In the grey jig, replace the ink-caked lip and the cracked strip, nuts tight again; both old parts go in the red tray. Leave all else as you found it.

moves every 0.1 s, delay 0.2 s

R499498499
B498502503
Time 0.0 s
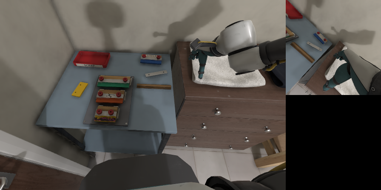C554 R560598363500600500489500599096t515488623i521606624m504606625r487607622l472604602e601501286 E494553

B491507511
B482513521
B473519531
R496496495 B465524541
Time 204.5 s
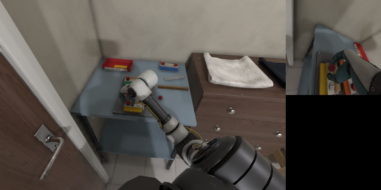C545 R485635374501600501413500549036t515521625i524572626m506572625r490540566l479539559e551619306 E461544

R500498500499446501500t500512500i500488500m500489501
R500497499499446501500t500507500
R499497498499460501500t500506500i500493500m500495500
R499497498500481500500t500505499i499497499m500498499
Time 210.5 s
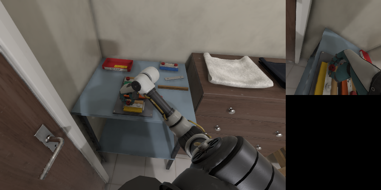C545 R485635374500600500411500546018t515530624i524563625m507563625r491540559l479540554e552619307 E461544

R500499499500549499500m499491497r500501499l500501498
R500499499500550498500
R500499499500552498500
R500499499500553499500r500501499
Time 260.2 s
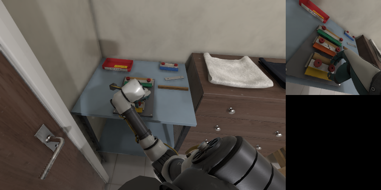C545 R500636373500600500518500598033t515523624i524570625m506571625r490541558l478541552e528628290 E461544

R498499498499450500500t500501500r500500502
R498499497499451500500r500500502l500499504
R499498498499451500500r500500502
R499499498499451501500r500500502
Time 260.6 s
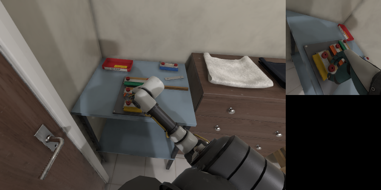C545 R499636373501600501447500584035t515522624i524572625m506572625r490540563l479539558e558622297 E461544

R500499499499451501500t500510500i500490500m500491500r500500502
R500498500499453501500t500511500i500489500m500489500
R499497500499456501500t500501500i499500500m500500501
R498497500500472501500t500506498i499499499m500499499r500500499l501501499
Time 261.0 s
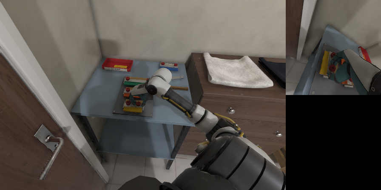C545 R499636372501600501404501528025t515527624i524566625m506567625r490540566l478539560e576605309 E461544

R499498499500489501500t500514495i499495498m500496497r500500497l501500497
Rt501520494i499491498m500492497l501500497
Rt501517495r500500497l501500497
Rt501517495i499491497m500493497r500500497l501501497
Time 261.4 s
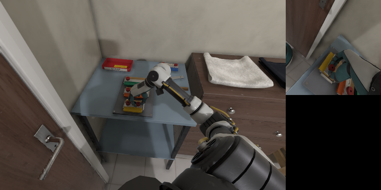C545 R499636372500600500400500494020t516530623i523565625m506564624r490540564l479539558e571603315 E461544

R499498500500504500500i499490497m499492497
R499499500500520499500t502517495r500500497l500500498
R499499499500536499500l500500498
R499498498500544500500m500494498r500501497l500500498
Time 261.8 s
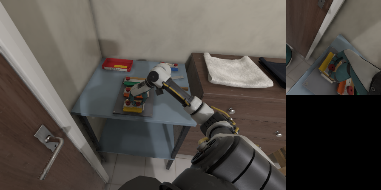C545 R499636372500600500400500500019t515530624i523564625m506564624r490540561l479540555e572603315 E461544

R499498498500544500500
R499499499500544500500m500493498l500501499
R499499500501545500500
R499499500501544500500t506517494m500492497r500501499l500501499
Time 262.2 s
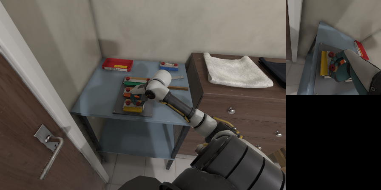C545 R499636372500600500419500559018t513531624i524564625m506564624r490541558l479540552e575608307 E461544

R499499500500541499500
R499499500499525499500
Rt507517495r499501499l500501499
hold
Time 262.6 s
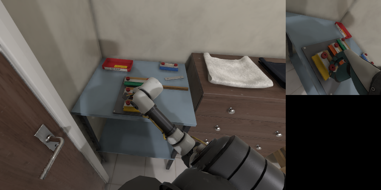C545 R499635373499600500467500594018t513531623i524563625m506564625r490542557l478541551e555624296 E461544

hold
R500499499t508518494i498493498r500501500
hold
hold
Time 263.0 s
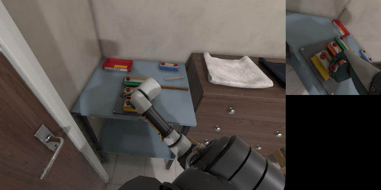C545 R499636373499600500470500595018t513531624i524563624m506564624r490542556l478542551e551625295 E461544

R500499500500503499500
R500499500500517499500
R499499500500532500500
R499499500500539500500
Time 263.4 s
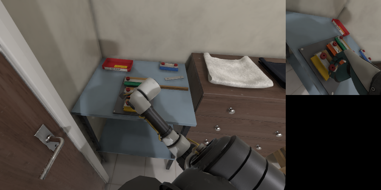C545 R499636373500600500474500596018t515531624i524563625m506563624r490543556l478542551e550625294 E461544

R499499500500538499500
R499499499500525499500
Rt509519494
hold
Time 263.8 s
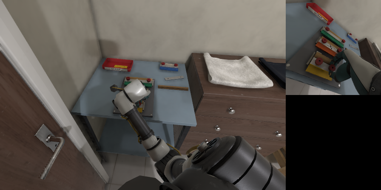C545 R499636373500600500524500597018t513530624i524563625m506564624r490543556l478542551e531628290 E461544

Rt511519494
hold
hold
Rt506510498i499496499m500496499
